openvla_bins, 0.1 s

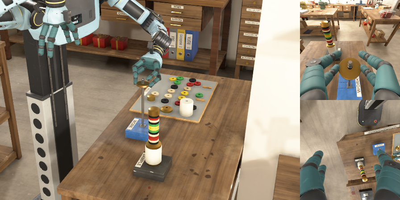R -291 -174 1385, -1 88 47, 52 -40 76, 112, tips 19 -66 131, 19 66 131, -19 66 131, -19 -66 131. L -27 -78 1655, -34 75 -56, -93 -18 31, 36, tips 18 26 131, 19 -26 131, -19 -31 132, -19 31 132. Base. Camera 953, 1 -88 -47

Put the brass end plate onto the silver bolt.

128 128 128 128 128 128 255 128 128 128 128 128 128 128 128 128 128 128 128 127 135 131 134 129 126 81 128 128 128 128 128 128 128 128 128 128 128 128 128 128 128
